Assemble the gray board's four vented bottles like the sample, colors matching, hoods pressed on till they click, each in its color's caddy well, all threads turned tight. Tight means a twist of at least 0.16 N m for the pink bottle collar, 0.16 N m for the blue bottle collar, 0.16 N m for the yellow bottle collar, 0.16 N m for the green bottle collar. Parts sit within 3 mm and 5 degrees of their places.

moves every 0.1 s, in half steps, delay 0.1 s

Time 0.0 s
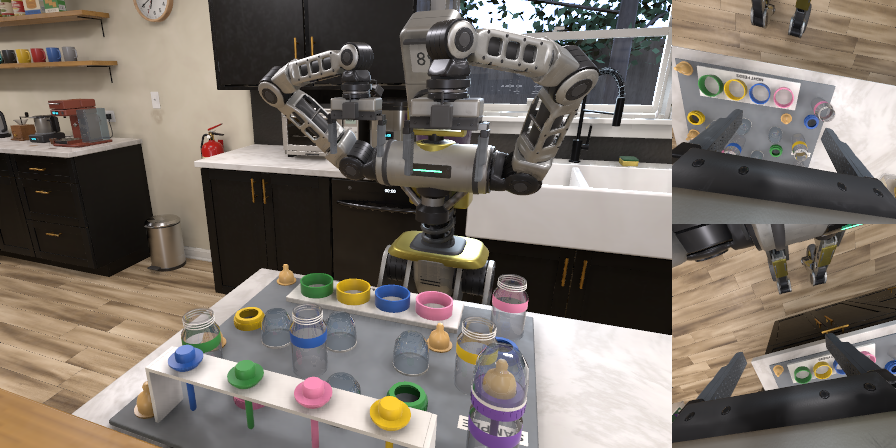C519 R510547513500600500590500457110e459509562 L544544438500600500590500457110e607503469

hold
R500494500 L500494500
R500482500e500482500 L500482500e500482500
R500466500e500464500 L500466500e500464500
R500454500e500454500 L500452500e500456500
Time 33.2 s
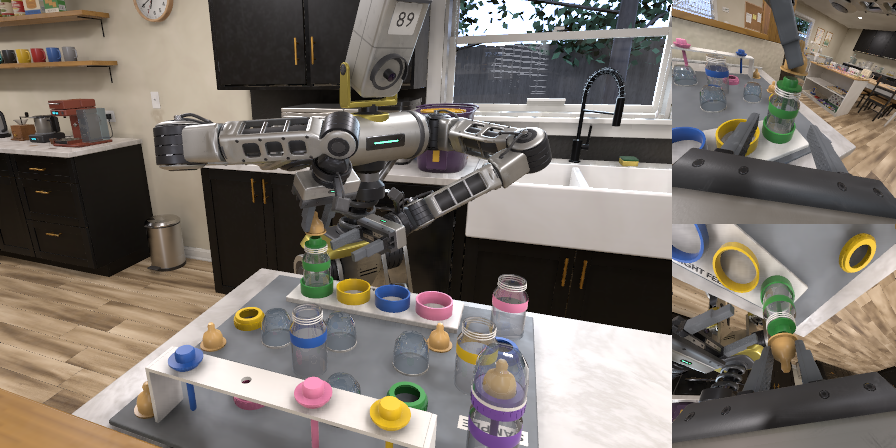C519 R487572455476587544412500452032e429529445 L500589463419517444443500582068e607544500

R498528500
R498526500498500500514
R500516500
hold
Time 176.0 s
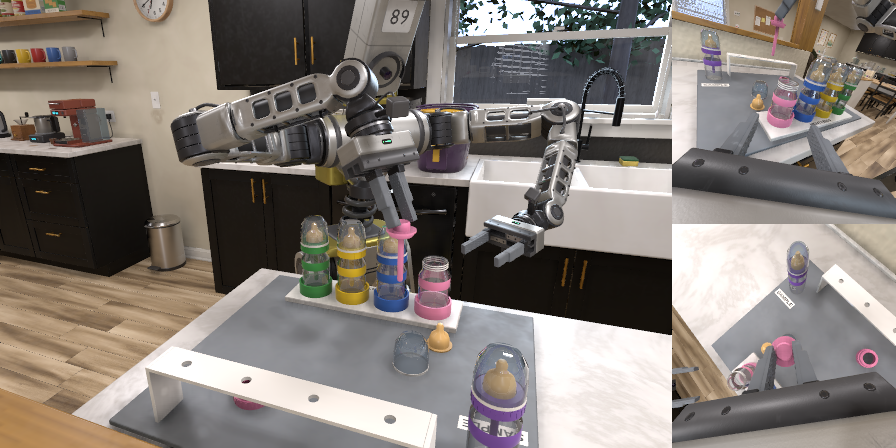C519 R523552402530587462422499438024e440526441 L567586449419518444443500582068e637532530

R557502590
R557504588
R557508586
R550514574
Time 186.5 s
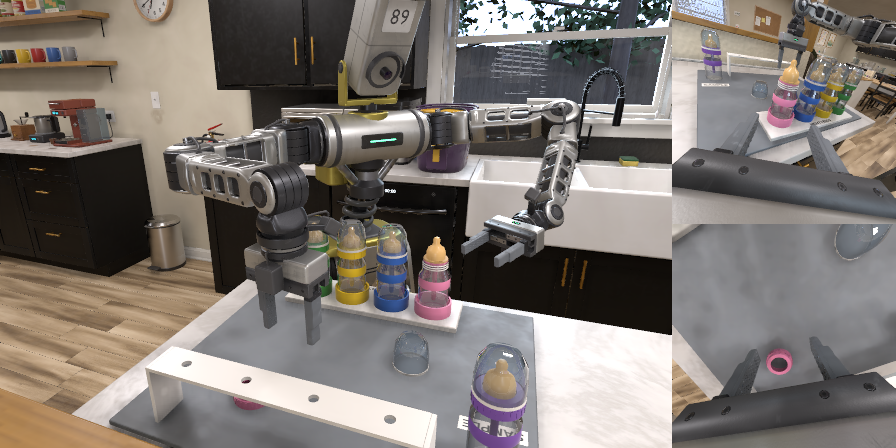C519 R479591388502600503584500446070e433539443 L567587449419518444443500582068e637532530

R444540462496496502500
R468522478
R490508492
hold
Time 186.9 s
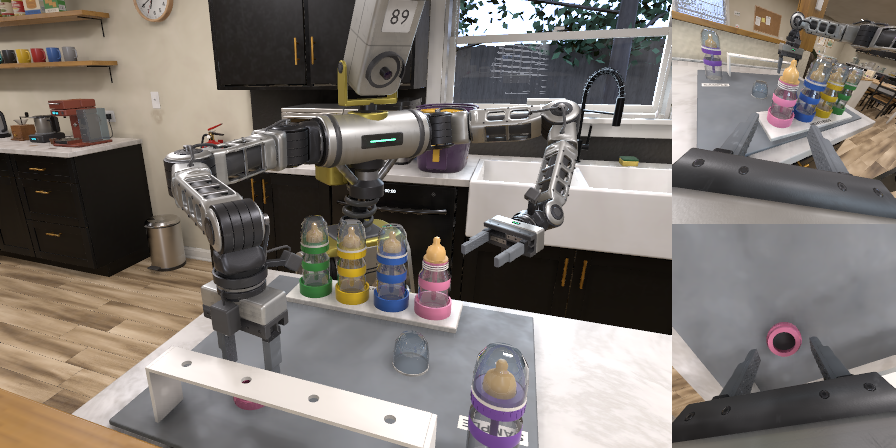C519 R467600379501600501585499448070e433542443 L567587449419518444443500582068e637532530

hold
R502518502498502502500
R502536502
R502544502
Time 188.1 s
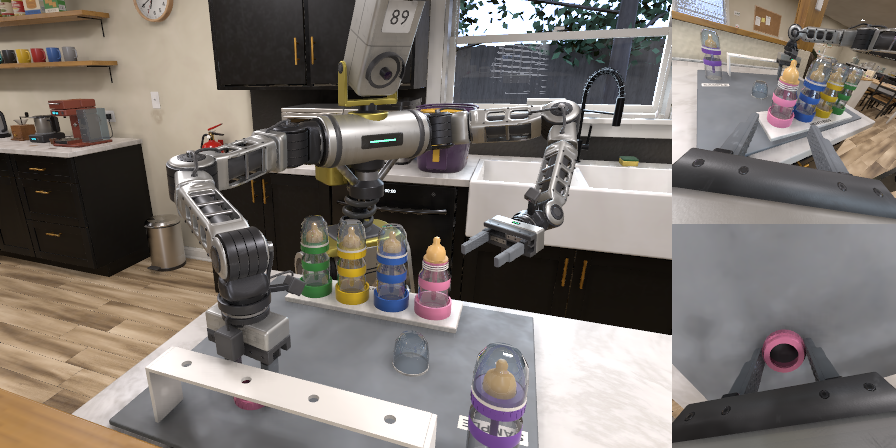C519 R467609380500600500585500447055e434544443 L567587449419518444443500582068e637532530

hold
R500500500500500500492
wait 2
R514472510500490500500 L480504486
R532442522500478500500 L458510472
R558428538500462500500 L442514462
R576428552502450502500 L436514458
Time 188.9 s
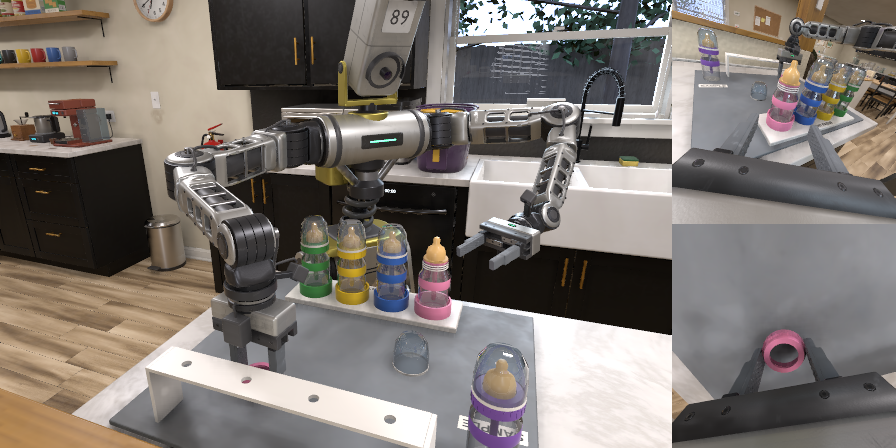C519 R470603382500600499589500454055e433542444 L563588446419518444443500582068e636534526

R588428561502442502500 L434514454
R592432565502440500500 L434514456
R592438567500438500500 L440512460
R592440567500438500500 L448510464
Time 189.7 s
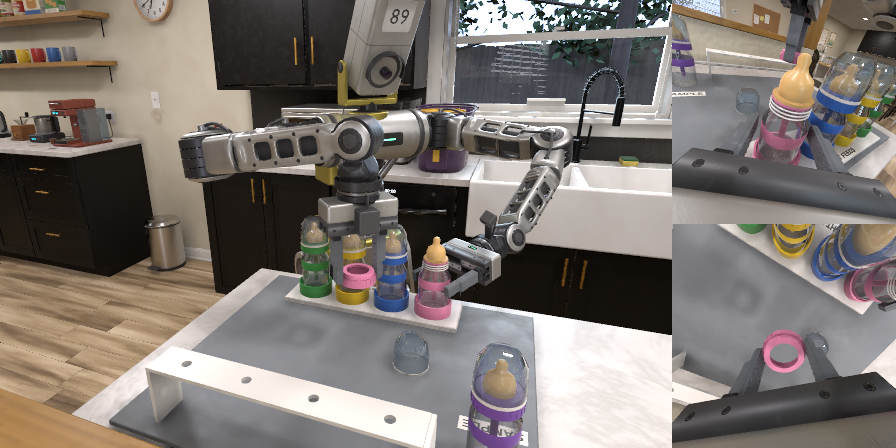C519 R508576408499600499592501539055e444532439 L539592430419518444443500582068e623545508

R600458569500434500500
R600466571500432500500 L502500500500500500500
R598488569500434500500
R590512563502440500500 L500500502
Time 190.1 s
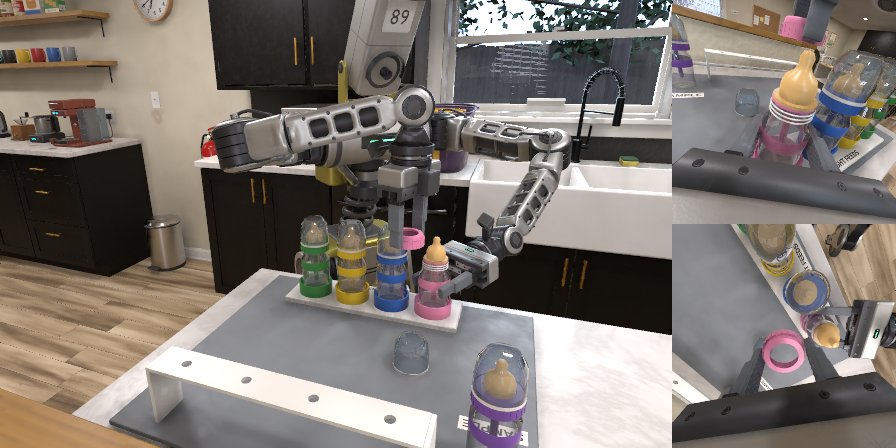C519 R530566423499600499562501578055e461528435 L538593429419517444443500582055e623546507

R556546538502462500500 L500500502500500500493
R520562514e510520498 L500500500500500500504
R500546500e494516498
R498516498
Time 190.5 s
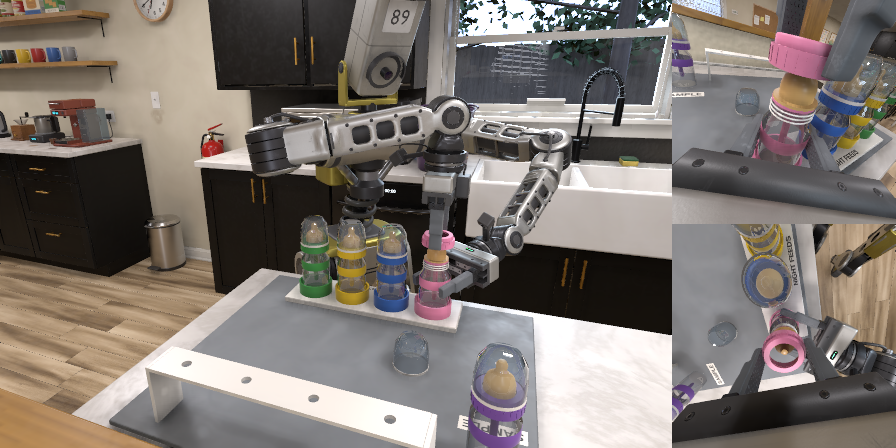C519 R542574432499600500536501593055e472530434 L538593430419517444443500582055e623546507

R500502500500500498500
hold
hold
hold
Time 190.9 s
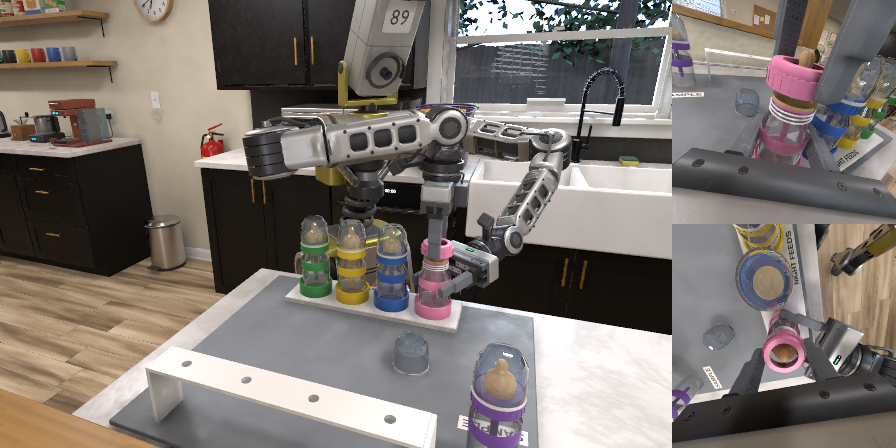C519 R542576432500600500537500593055e471531434 L538593429419517444443500582055e623546507

R500510500
R500520502
R498520502
R498512500
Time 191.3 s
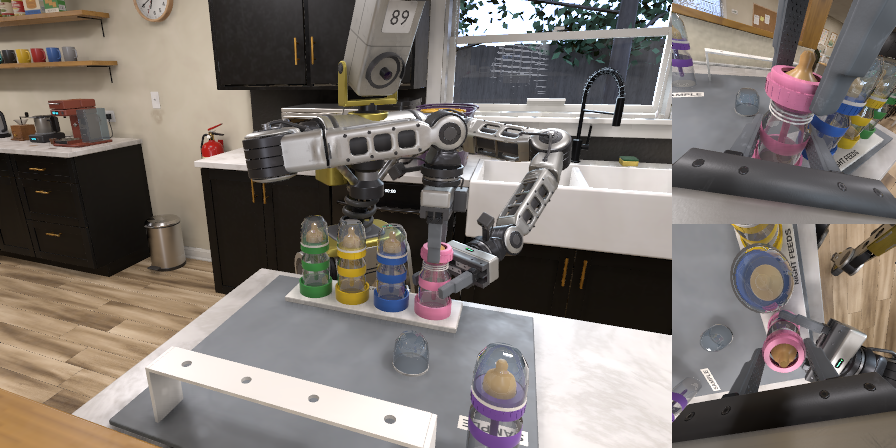C519 R542579432500600500537500593055e471532434 L538593429419517444443500582055e623546507

R500506500
hold
R500502500
R498502500
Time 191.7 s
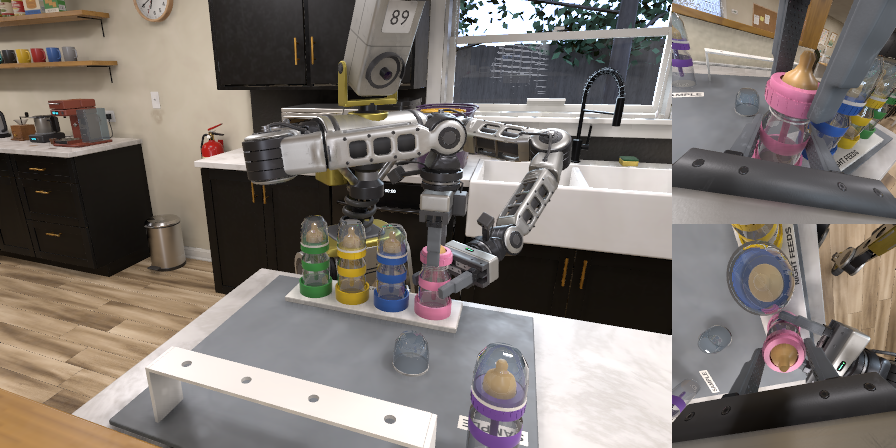C519 R542580432500600500537500593055e471533434 L538593429419517444443500582055e623546507

R498500498
R500500496
R502506498
R502510502
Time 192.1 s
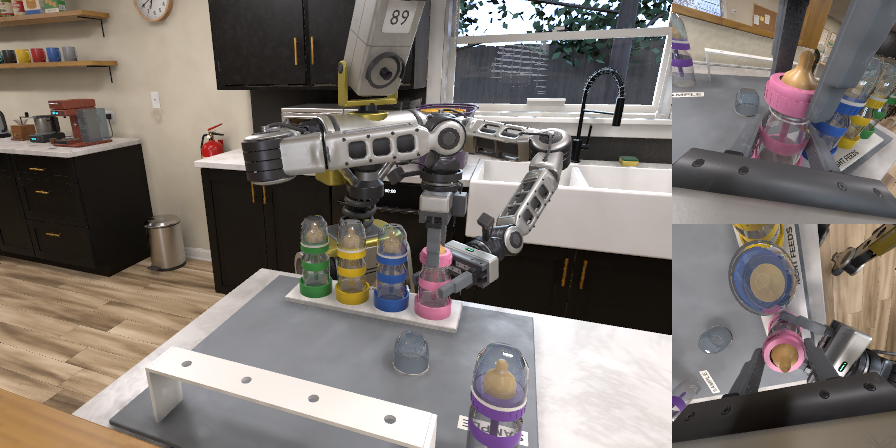C519 R542580432500600500537500593055e470533434 L538593429419517444443500582055e623546507

R500508502
hold
hold
R500504500500544500500
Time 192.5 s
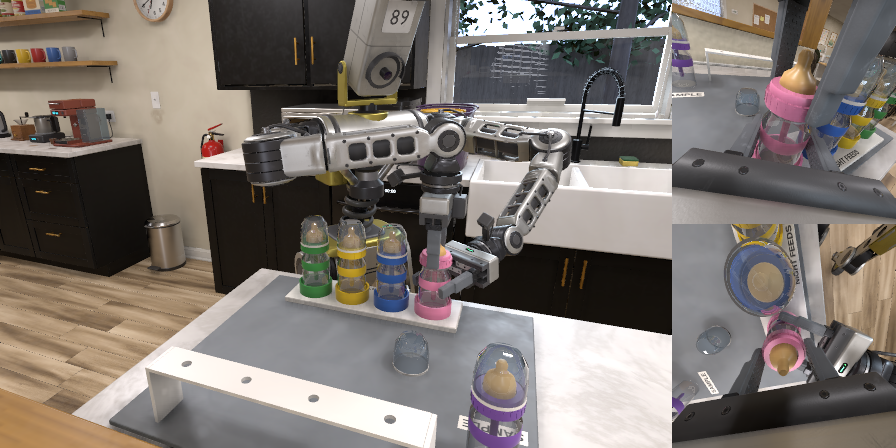C519 R542581432500600500537500593055e470534434 L538593429419518444443500582055e623546507

R500504500500588500500
R500504500500608500500
R500504500500610500500
R500504500500610500500
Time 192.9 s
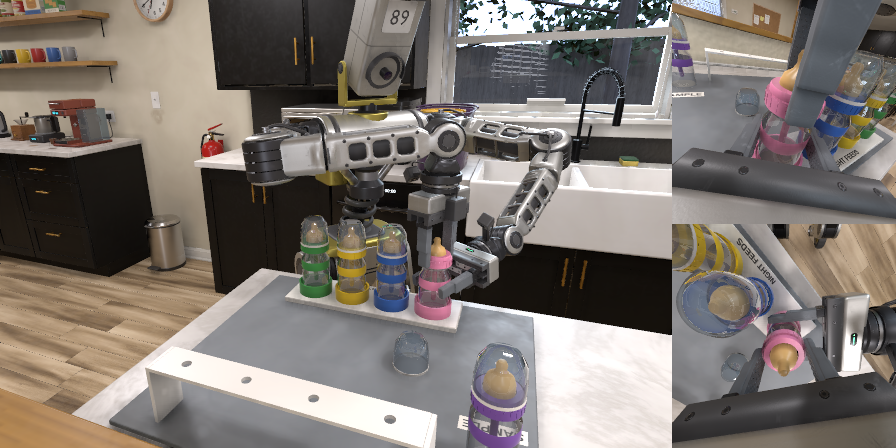C519 R542581432500600500583500555055e470534434 L538593429419518444443500582055e623546507

R500504500500608500500e502492500
R500504500500608500500
R500504500500610500500
R500504500500610500500
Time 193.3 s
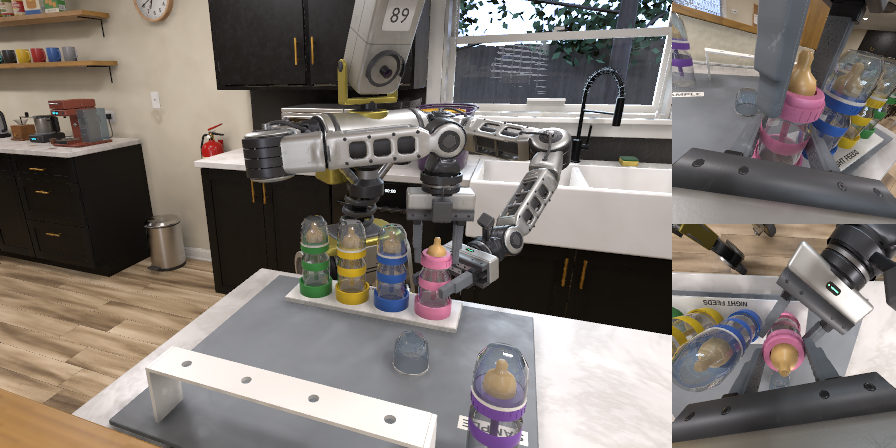C519 R542581432500600500598500479055e470532434 L538593429419518444443500582055e623545507

R500504500500608500500
R500504500500608500500e496490502
R500506500500608500500
R500504500500608500500
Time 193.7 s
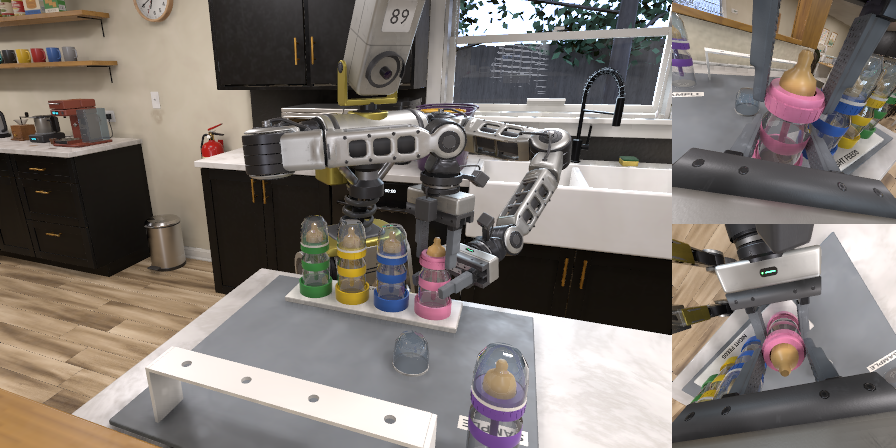C519 R542582432500600500553500416055e470531434 L538593429419518444443500582055e623546507

R500504500500610500500
R500506500498610500500
R500506500498608500500
R500506500500608498500
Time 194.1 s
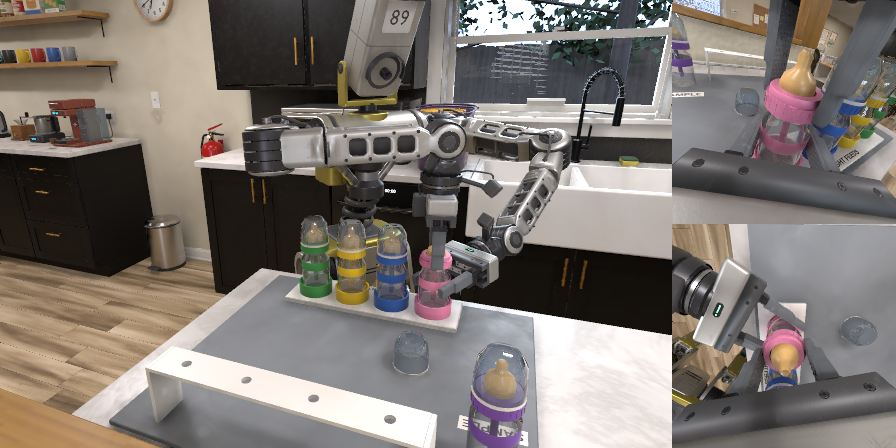C519 R542582432499600500477499403055e470530434 L538593429419518444443500582055e623546507

R500506500500608498500
R500506500498608500500
R500506500500608500500e502488502
R500506500500610500500
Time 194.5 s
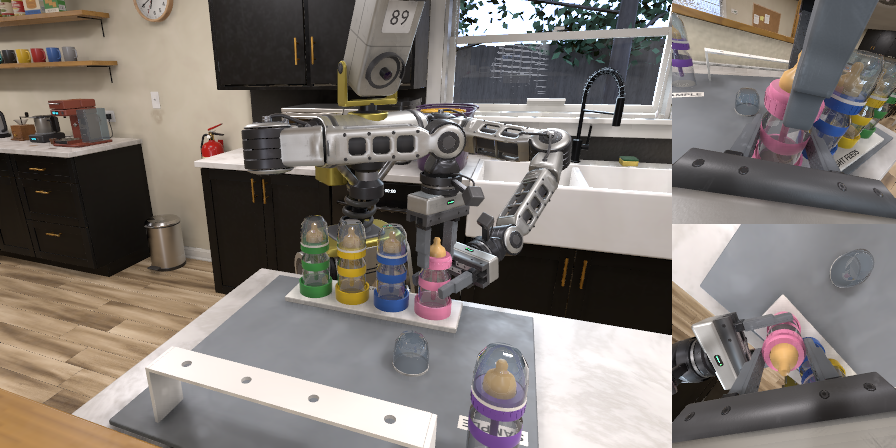C519 R542582432500600500415499448055e470529435 L538593429419517444443500582055e623546507

R500506500500610500500
R500506500498608500500
R500506500498608500500
R500506500500608500500
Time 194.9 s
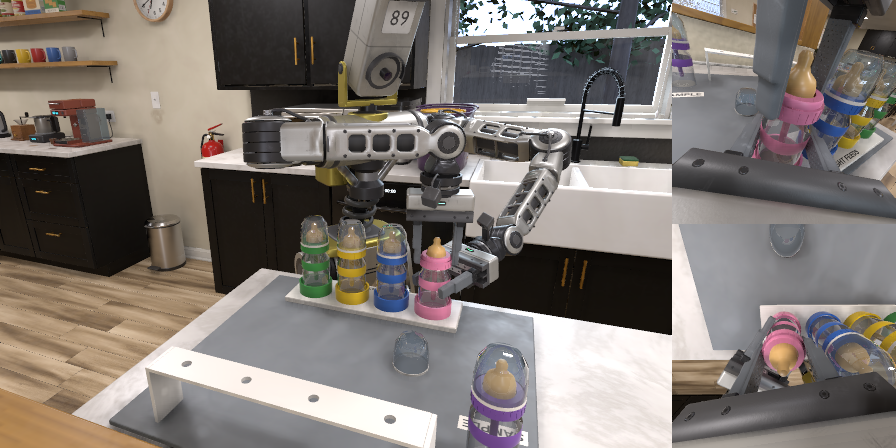C519 R542582432500600499403500525055e470527435 L538593429419518444443500582055e623546507

R500506498500608500500
R500506500500610500500
R500506500500602500510
R500506500500564500508
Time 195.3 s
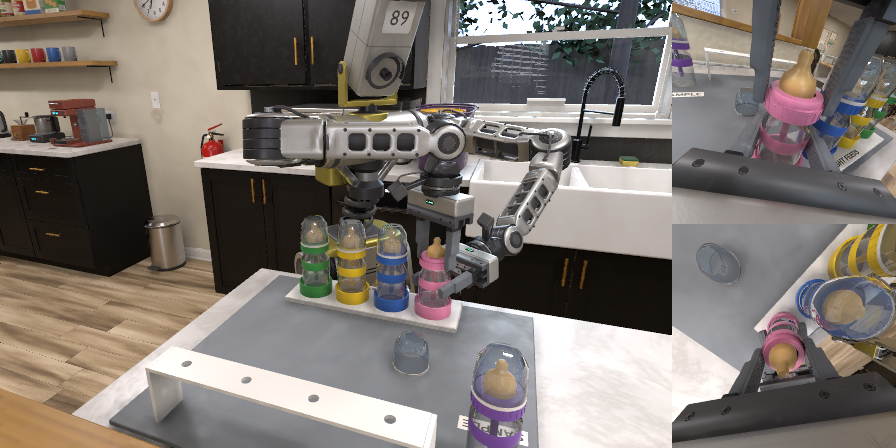C519 R542582432500600500450500587056e470526435 L538593429419518444443500582055e623546507

R500502500498524500500
hold
R500500500500500500500
hold
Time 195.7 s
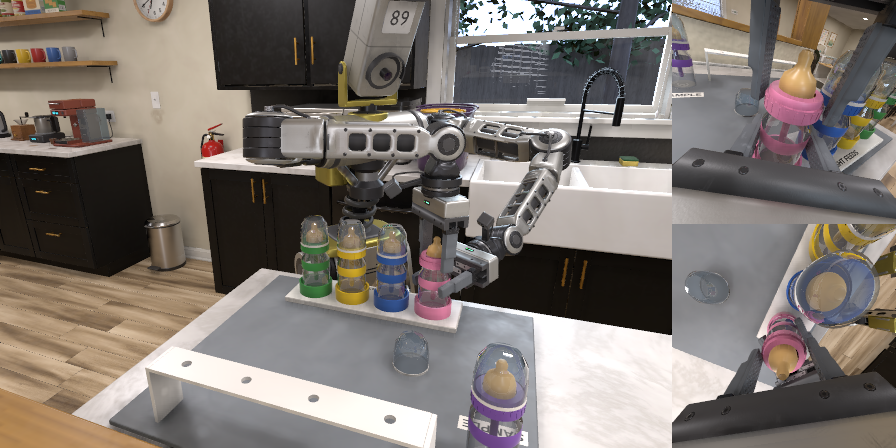C519 R542583432500600499468501595063e470526435 L538593429419517444443500582055e623546507

hold
hold
R500500500500454500500
R500500500500408500500
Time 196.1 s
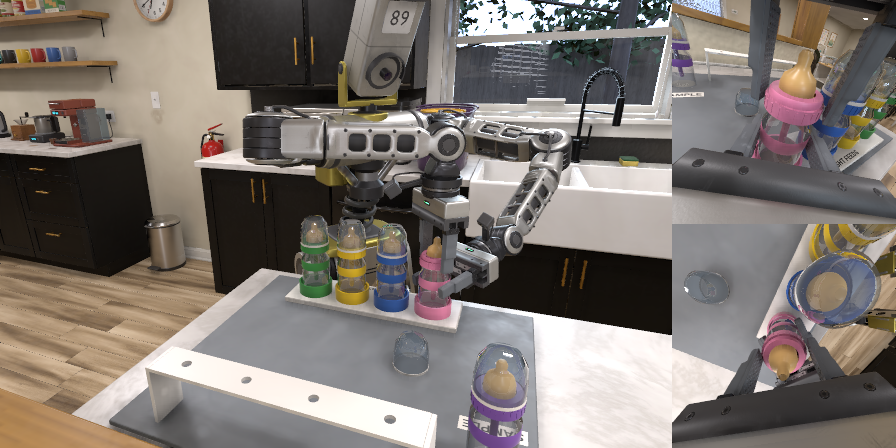C519 R542583432500600500464500593063e470526435 L538593429419517444443500582055e623546507

R500500500500390500500e500504498
R500498500500388500500
R500498500500388500500
R500500500500388502500
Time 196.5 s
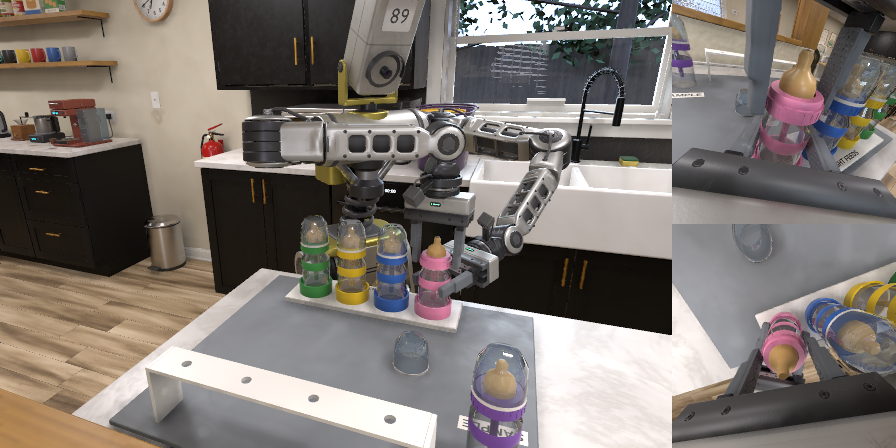C519 R542583432500600499408500539063e470527435 L538593429419517444443500582055e623546507

R500500500500388500500
R500500500500388500500
R498500500500388500500
R500500500500388500500
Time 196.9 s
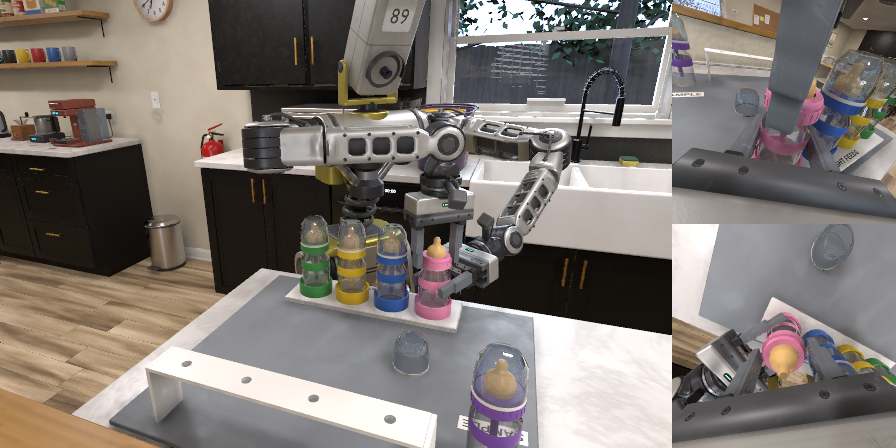C519 R542583432500600499409500458063e470529435 L538593429419517444443500582055e623546507

R500500500500388502500
R500500500500388502500e502502500
R502498500502388500500
R500498500502388500500
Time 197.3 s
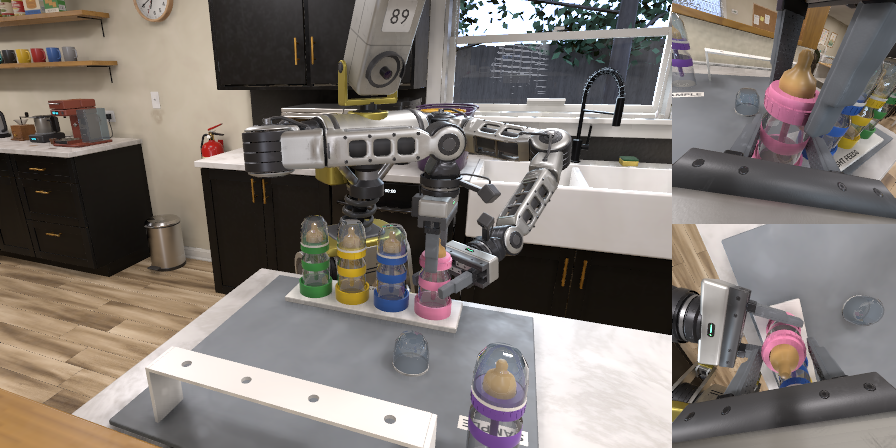C519 R542583432499600499469499405063e470530434 L538593429419517444443500582055e623546507

R500500500500388500500
R500500500500388500500
R500500500500388500500
R500500500500388500500e502500500
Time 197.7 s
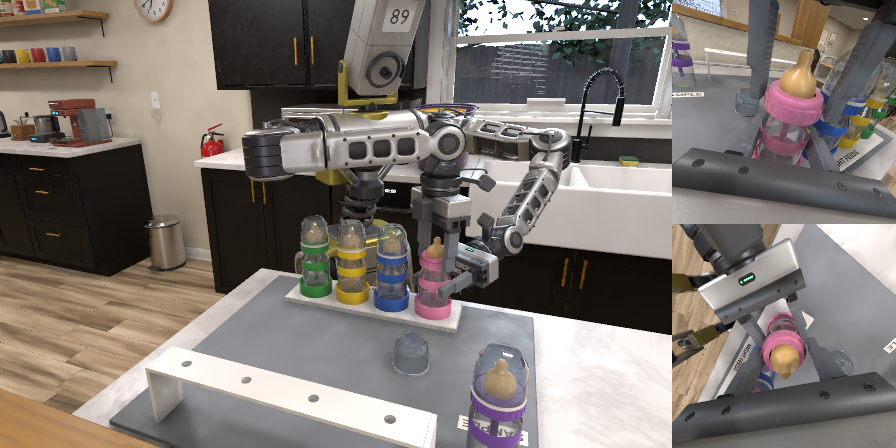C519 R542582432500600500549500413063e470532434 L538593429419517444443500582055e623546507

R500500500500388500500
R500498500500390500500
R500498500500390502500
R500500500500396502486
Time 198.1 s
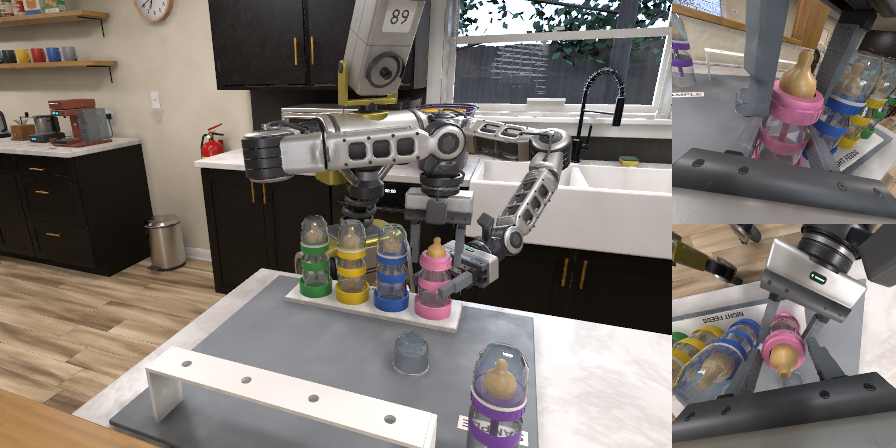C519 R542582432500600499597500477063e470533434 L538593429419517444443500582055e623546507

R500502500500434500500
R500500500500474500500
R500500500
R500500500500508500500
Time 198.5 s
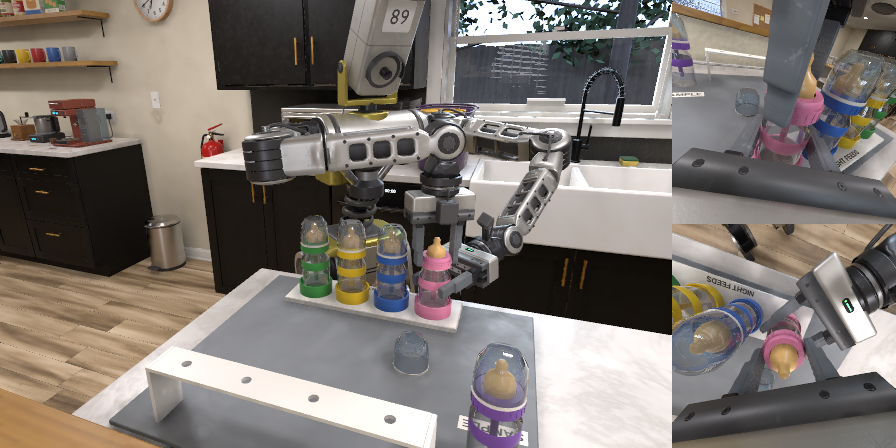C519 R542582432500600499599500517055e470533434 L538593429419518444443500582055e623546507

R500502500500544500492
R500504500500580500500
R500504500500598500500e500494500
R500504500500604500500
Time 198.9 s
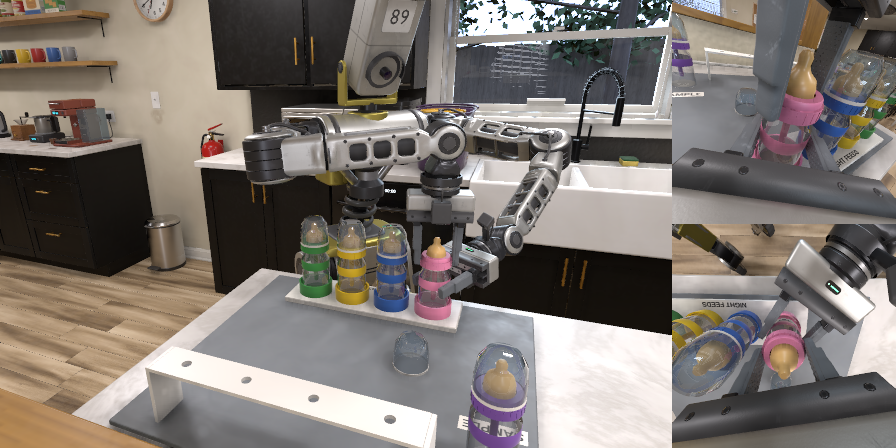C519 R542582432499600499598500478055e470533434 L538593429419518444443500582055e623546507

R500504500500604498500
R500504500500602498500
R500504500500602500500
R500504500500604500500e498490502
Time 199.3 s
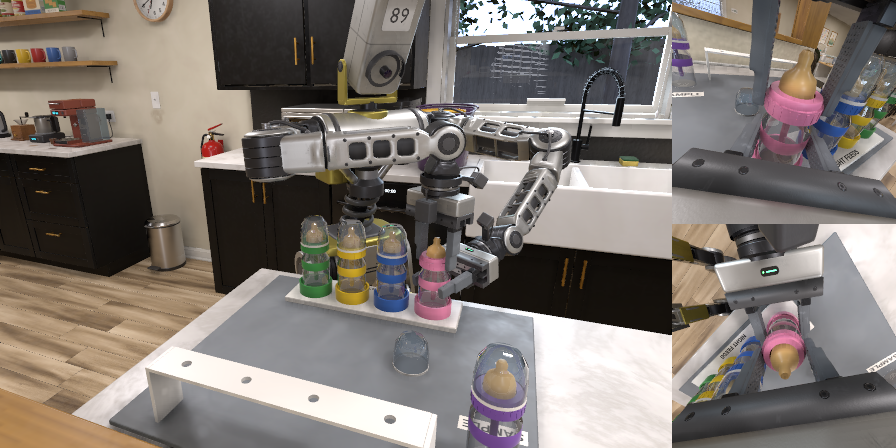C519 R542582432500600500555500417055e470532434 L538593429419518444443500582055e623545507

R500504500500604498500
R500504500500604498500
R500504500500604500500
R500504500500602500500
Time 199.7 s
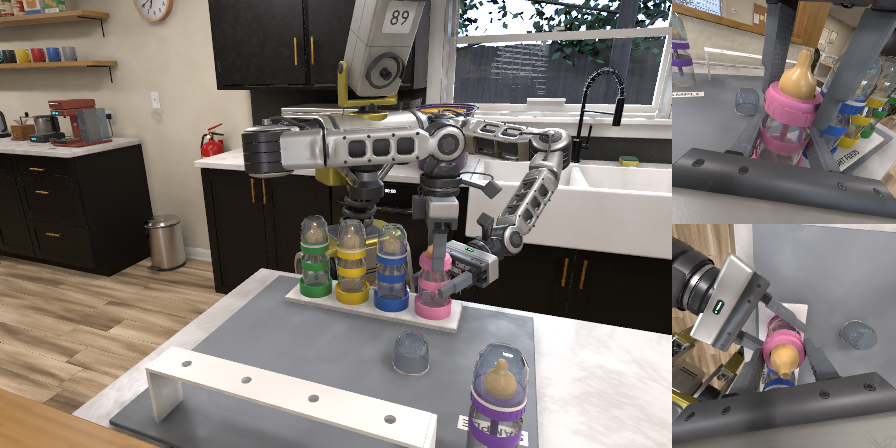C519 R542583432500600500482500402055e470531434 L538593429419518444443500582055e623546507

R500504500498602500500
R500504500498604500500
R500504500500604500500
R500504500500602500500
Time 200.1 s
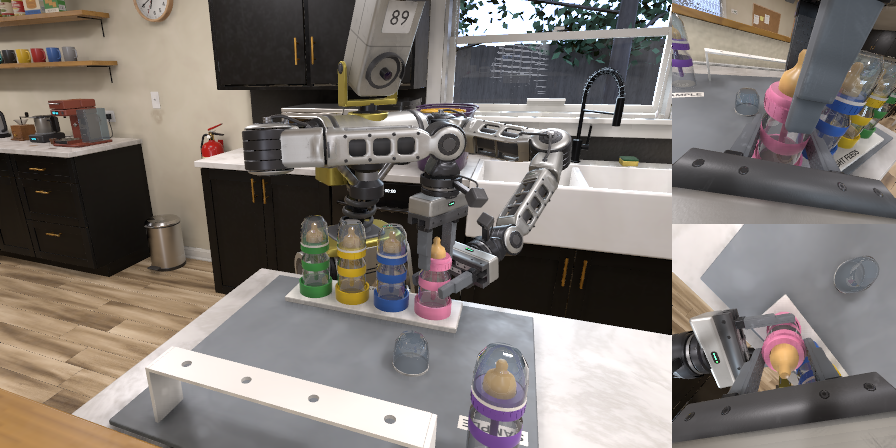C519 R542583432499600500419499441055e470530434 L538593429419518444443500582055e623546507

R500504500498602500500e500488502
R500504500498604500500
R500504500500604500500
R500504498500602500500
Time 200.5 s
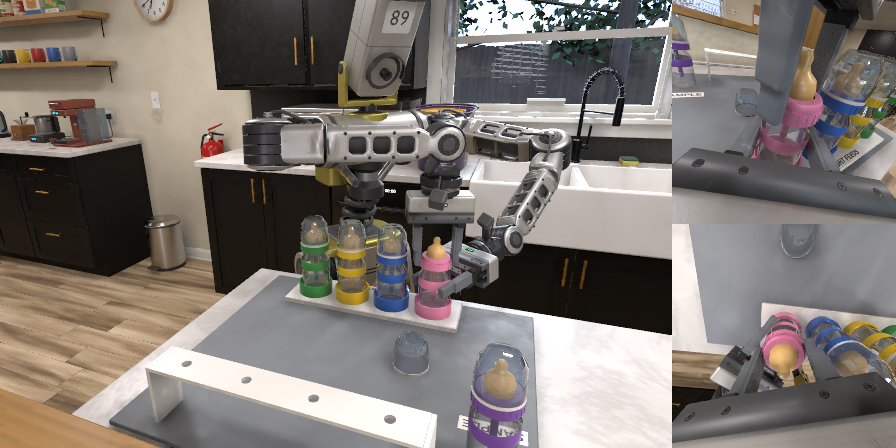C519 R542583432499600500401500513055e470528435 L538593429419517444443500582055e623546507

R500504500500594500500
R500504500498584500500
R500504500498570500500
R500504498500558500500
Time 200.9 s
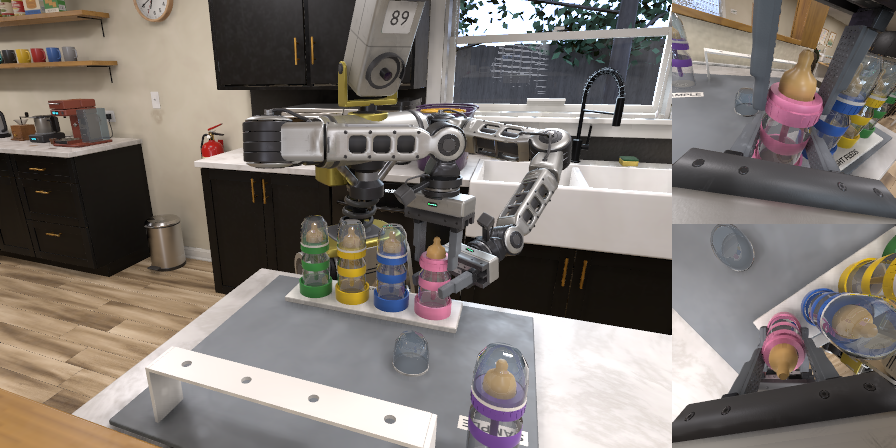C519 R542583432499600500429500571055e470527435 L538593430419517445444500583055e623546507

R500504498500536500500
hold
hold
R502502500500502498512 L500498498500496500513
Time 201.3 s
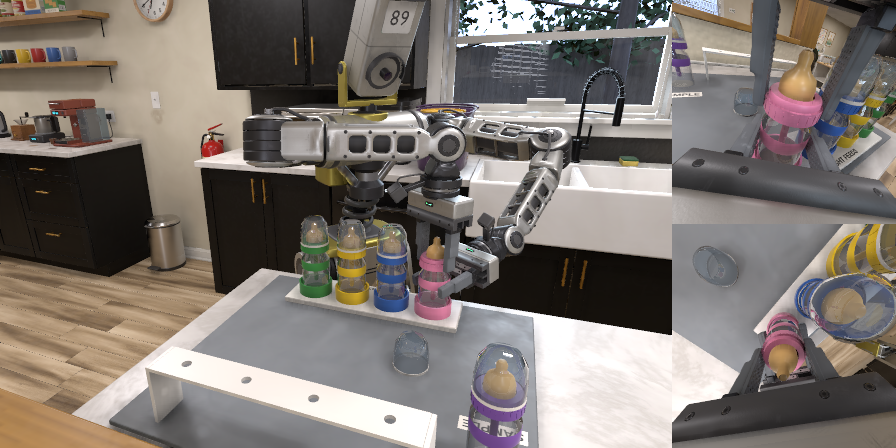C519 R542583432499600500445500583054e470527435 L538593430418518445444500583055e622545507

hold
R500502500500502500500 L502502500500498500500
hold
hold
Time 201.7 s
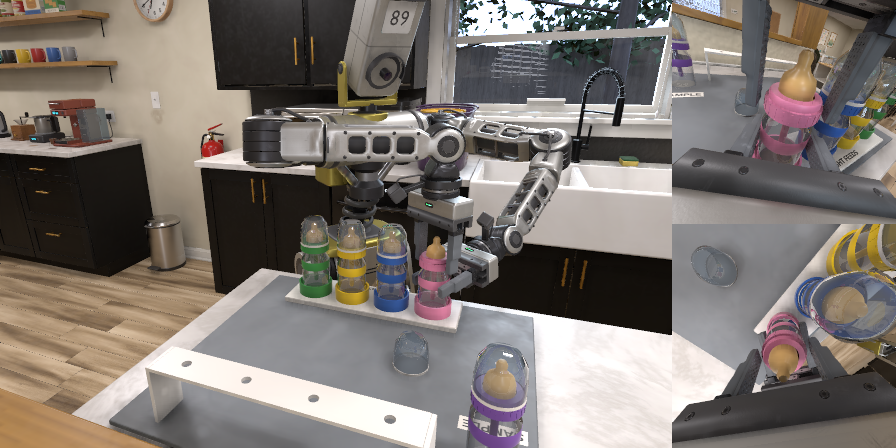C519 R542583432500600500446500584066e470527435 L538593430419517444443500582063e623546507

hold
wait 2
R500466498 L526494516
R498434496500496500506 L550490534
R492420482500486500500 L568484546
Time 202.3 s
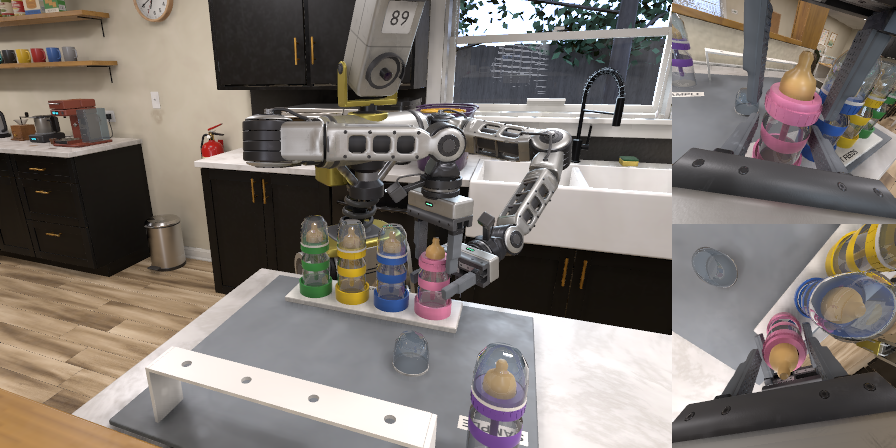C519 R542581432499600500446500584066e470526435 L540592431419518444443500582068e624545509

R484432462500476500500 L570484550
R476464446500468500500 L572484550
R472502442500464500500 L572486550
R474528438500462500500 L566486546
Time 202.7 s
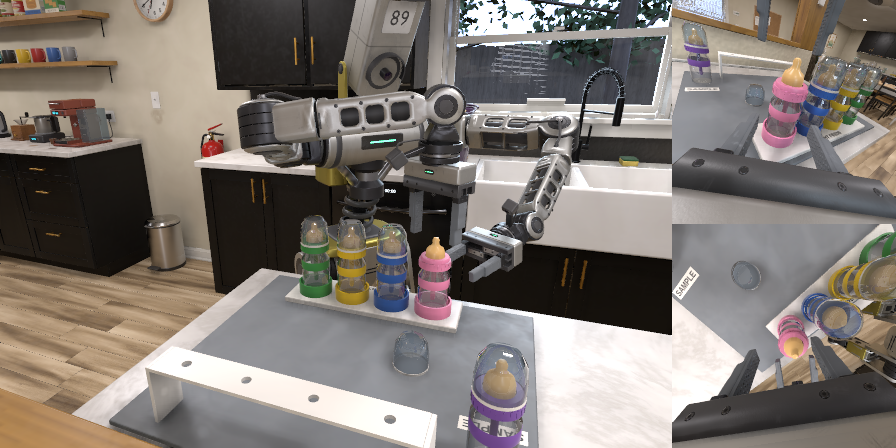C519 R539567425500600500433500574072e468521436 L555589441419517444443500582068e633538520

R474542436500460500500 L556488538
R472552438500460500500 L532494522
R472558440500462500500 L512498508
R472564438500462500500
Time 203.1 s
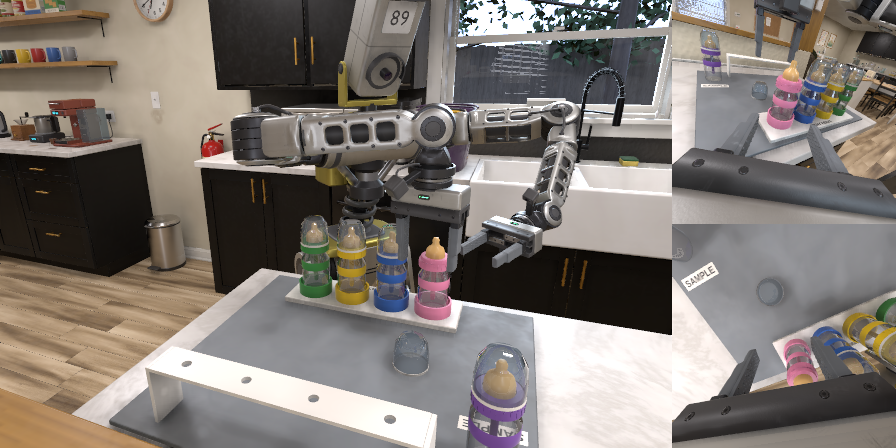C519 R533575412500600500415500552072e465527435 L566587449419517444443500582068e637532530

R474568440498462500500
R478564446498466500500
R482552456500472500500
R488530476500482500500
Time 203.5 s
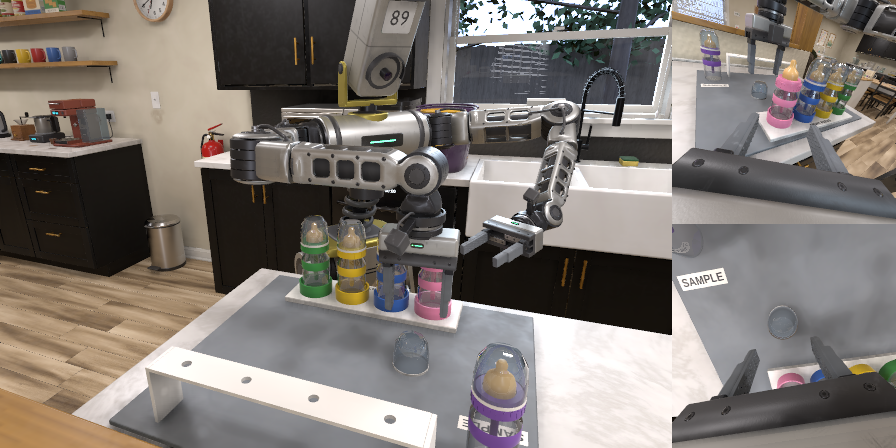C519 R527589399500600500404500528072e465534434 L566587449419517444443500582068e637532530

R496510492
hold
hold
R502532502e500508500
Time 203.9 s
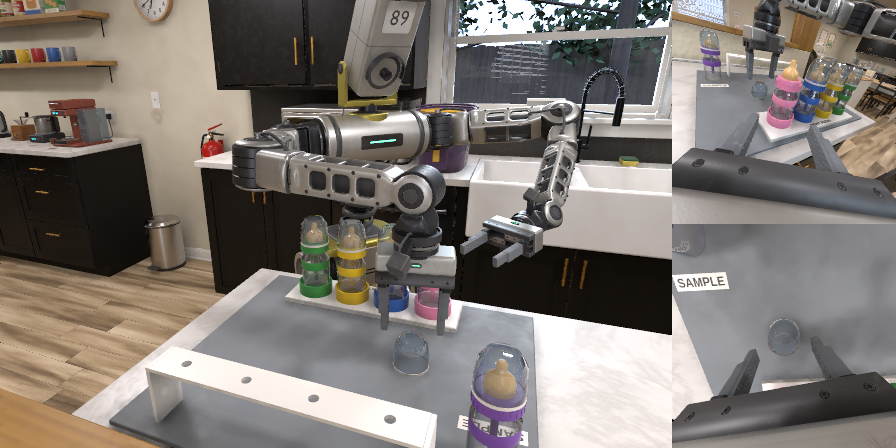C519 R526593396500600500402500520072e465536434 L566587449419517444443500582068e637532530

R502562502e500522500
R500574502e502528500
R500562500
R500536500
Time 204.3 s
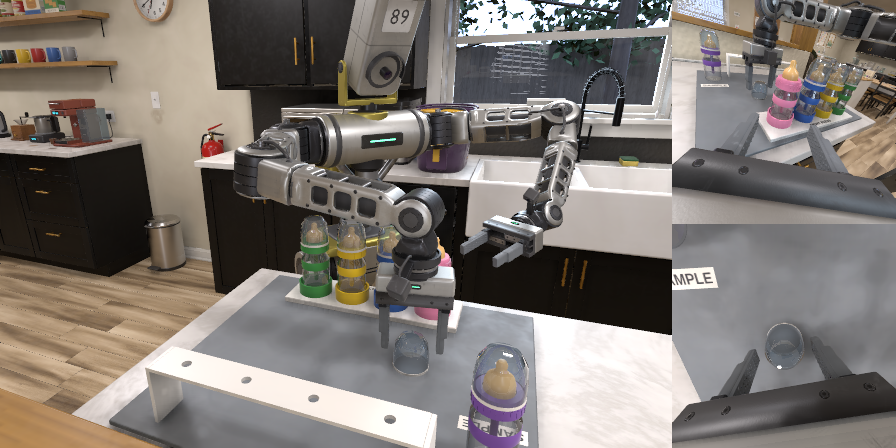C519 R526604396500600500402500520072e466540434 L566587449419517444443500582068e637532530

R500512500498500498500
hold
R500500500500500500481
hold
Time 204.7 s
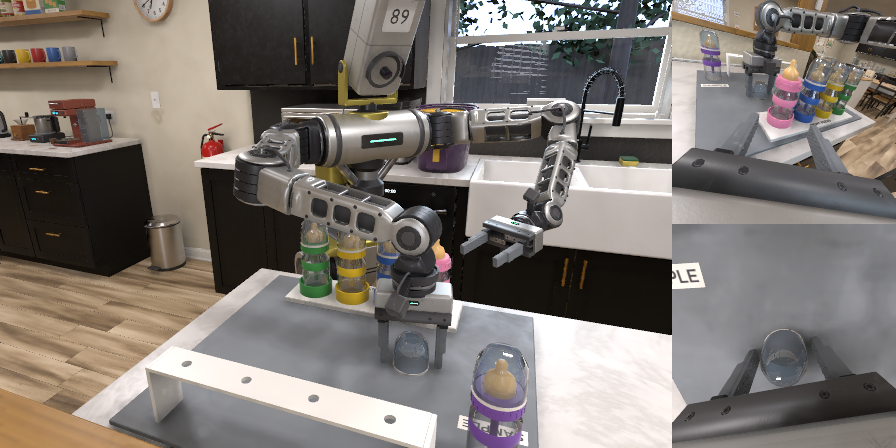C519 R526608396500600499402501520072e465542434 L566587449419517444443500582068e637532530

hold
hold
hold
R500500500500500500497
R500500500500500500496
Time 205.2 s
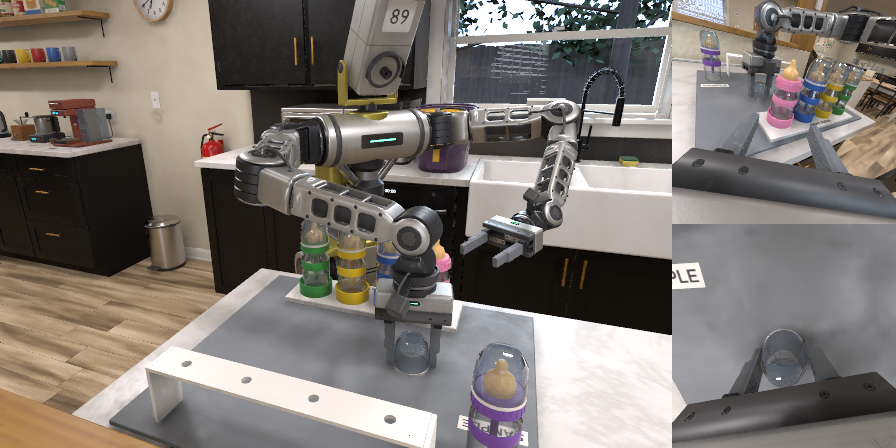C519 R526608396500600500402500520054e466542434 L566587449419517444443500582068e637532530

R500500500500500500490
hold
R500500500500500500503
hold
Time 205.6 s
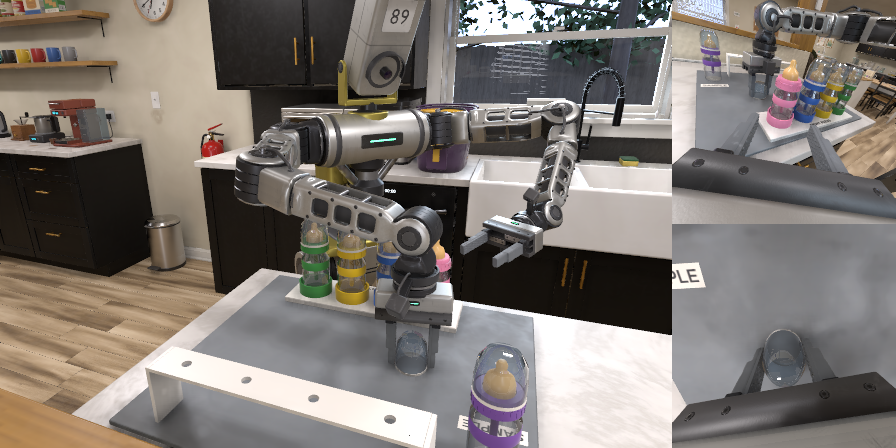C519 R526608396500600500402500520049e466542434 L566587449419517444443500582068e637532530

hold
R500488500
R500476500
R500470500
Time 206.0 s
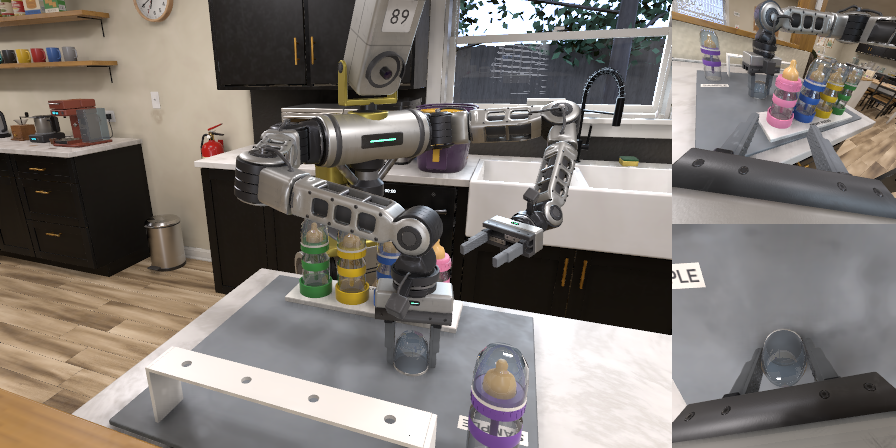C519 R526608396500600500402500520053e466542434 L566587449419517444443500582068e637532530

R500472500
R500482500
hold
hold
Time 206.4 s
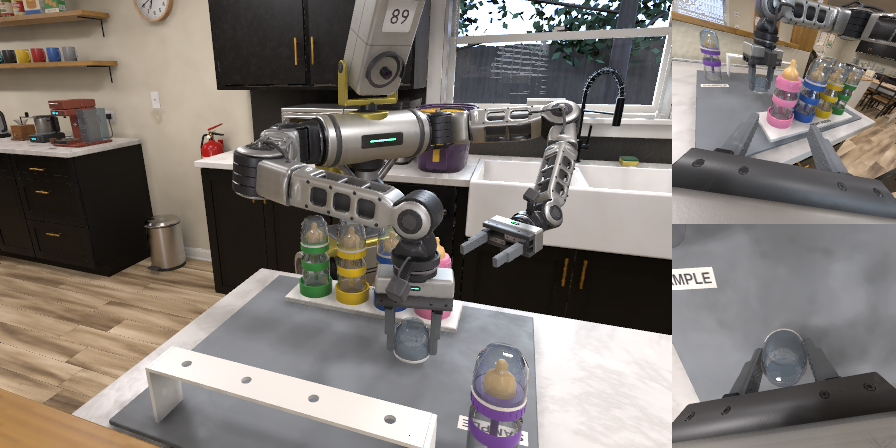C519 R526602396500600500402500520054e465539434 L566587449419517444443500582068e637532530

hold
R502470504500498500500
R506438512500494500500
R512416528500488500500
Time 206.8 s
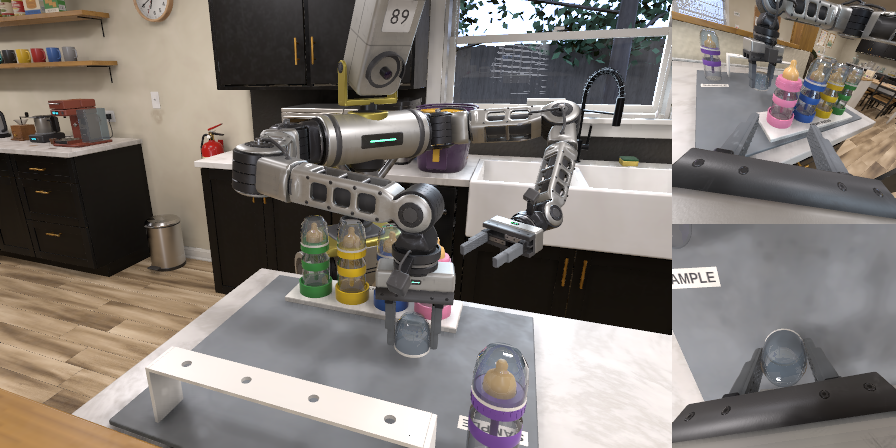C519 R527598396500600500402500519054e465538434 L566587449419517444443500582068e637532530

R518412544500482500500
R524412554500478500500
R526418562502476500500
R528422566502472500500
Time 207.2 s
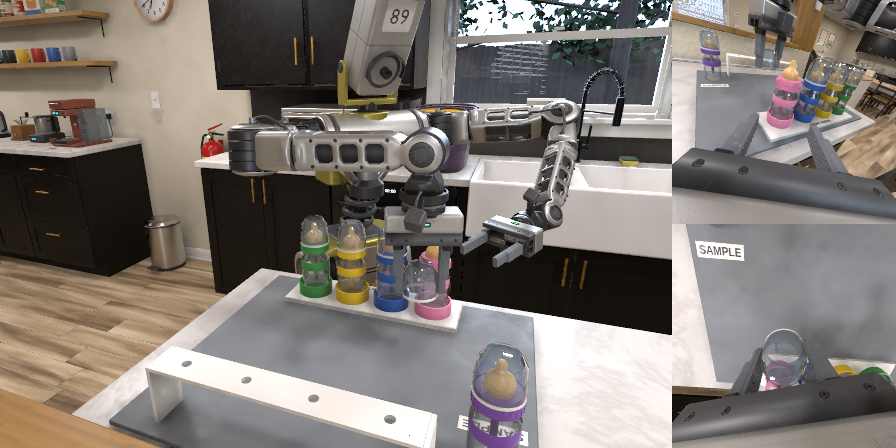C519 R531579406500600499400501505054e464530435 L566587449419517444443500582068e637532530

R530428570500470502500
R533436578500468502500
R533450580502468500500
R530490572502470500500
